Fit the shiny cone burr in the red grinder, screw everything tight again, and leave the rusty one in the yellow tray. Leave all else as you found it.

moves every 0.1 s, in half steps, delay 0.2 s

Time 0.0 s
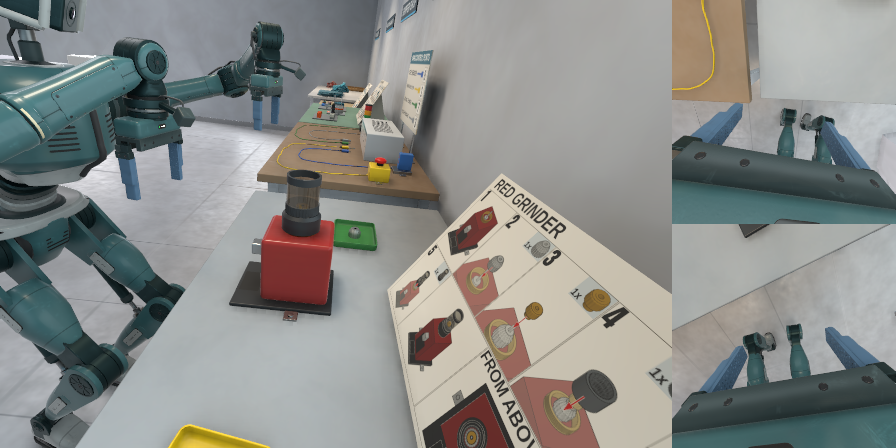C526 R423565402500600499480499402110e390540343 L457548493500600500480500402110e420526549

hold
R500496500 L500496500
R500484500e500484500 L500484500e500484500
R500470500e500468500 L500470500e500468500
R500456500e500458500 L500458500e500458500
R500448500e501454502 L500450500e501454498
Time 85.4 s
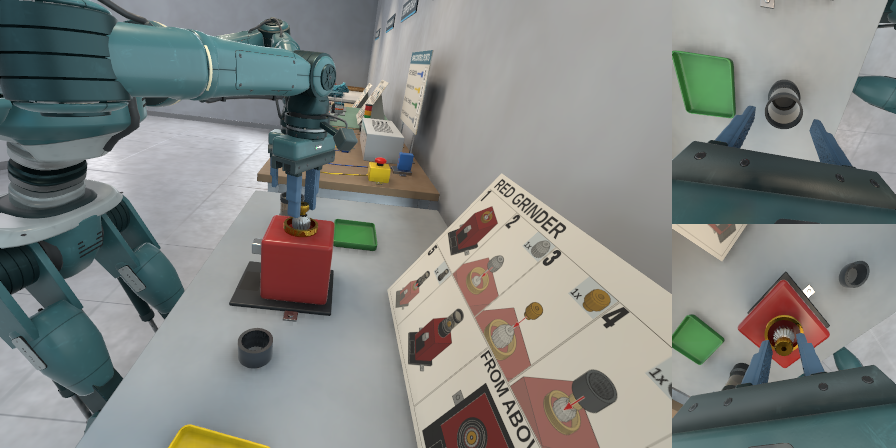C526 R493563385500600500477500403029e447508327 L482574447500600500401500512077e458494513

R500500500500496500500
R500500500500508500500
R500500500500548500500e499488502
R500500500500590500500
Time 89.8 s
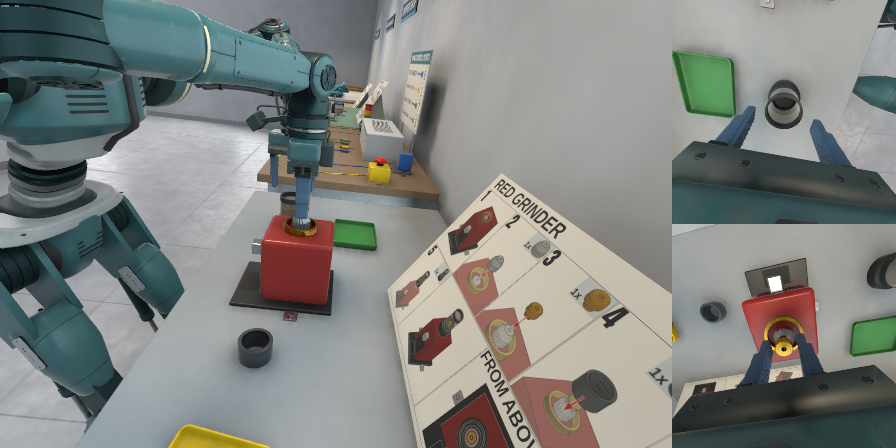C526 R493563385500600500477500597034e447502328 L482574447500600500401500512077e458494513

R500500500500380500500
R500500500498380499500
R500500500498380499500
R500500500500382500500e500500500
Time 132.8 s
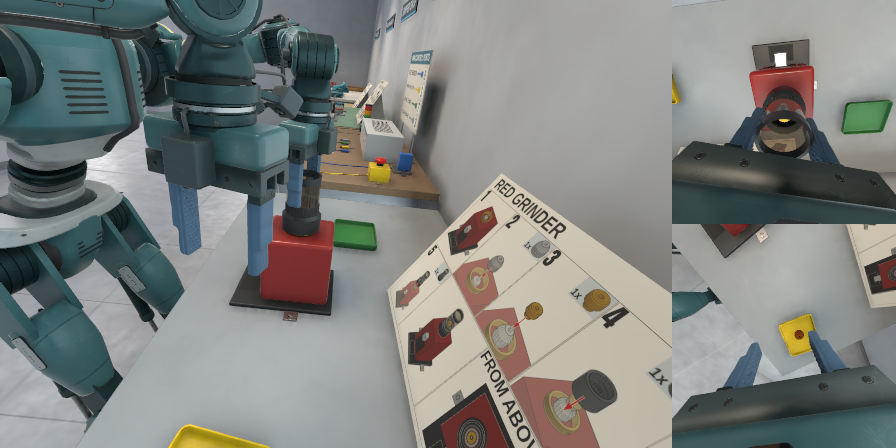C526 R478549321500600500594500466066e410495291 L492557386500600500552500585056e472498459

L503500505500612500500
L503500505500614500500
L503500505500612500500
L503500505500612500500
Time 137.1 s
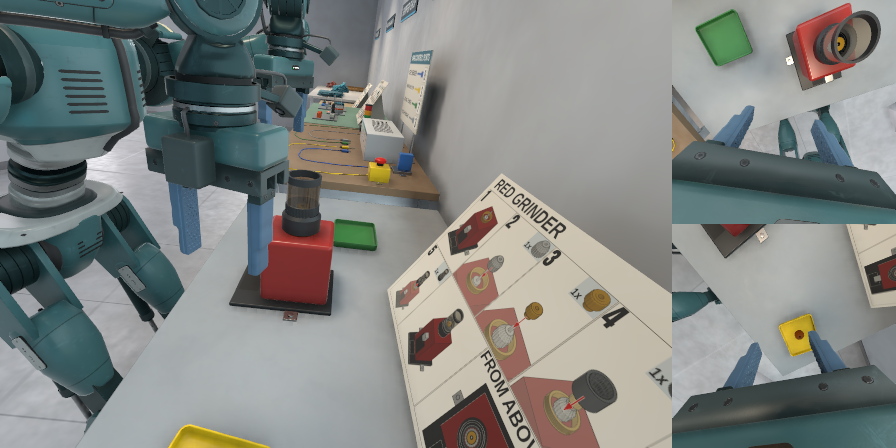C526 R478549321500600500594500466066e410495291 L479536417500600501443500418080e470496491

hold
hold
hold
hold
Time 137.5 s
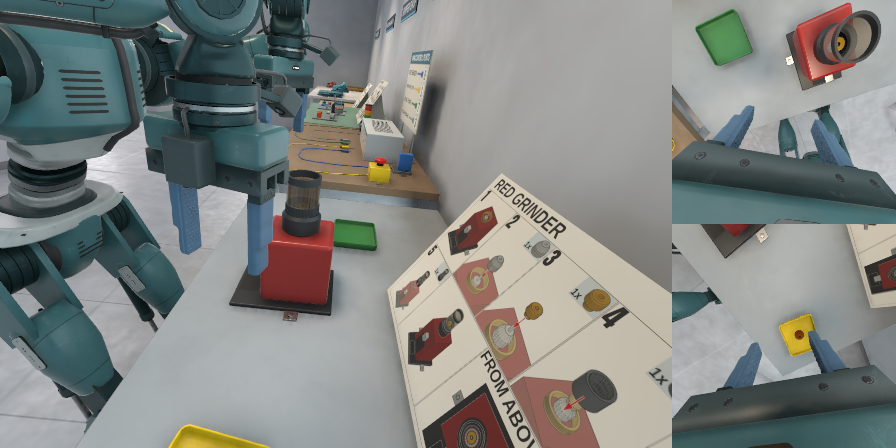C526 R478549321500600500594500466066e410495291 L479536417500600501443500418080e470496491

hold
hold
hold
hold
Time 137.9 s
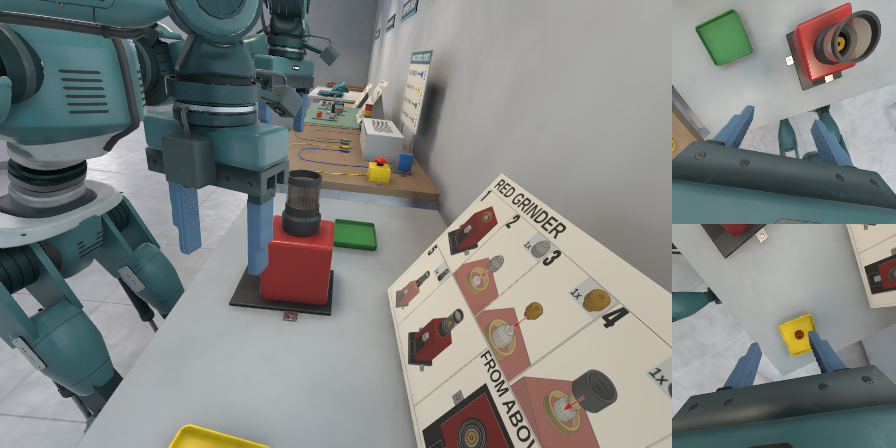C526 R478549321500600500594500466066e410495291 L479536417500600501443500418080e470496491

done
